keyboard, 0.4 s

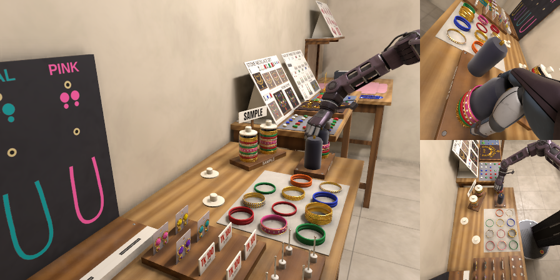R 388 384 1062, 0 100 0, -82 0 -58, 65, tips 13 0 105, 18 79 105, 3 77 105, -10 72 103, -23 74 92. Base. Camera 454, -1 32 95, 100 4 0

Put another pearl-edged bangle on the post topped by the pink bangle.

> r54 s4 z9 thumb 0 -2 0 index 0 2 0 middle 0 2 0 ring 0 7 0 little 0 8 -4
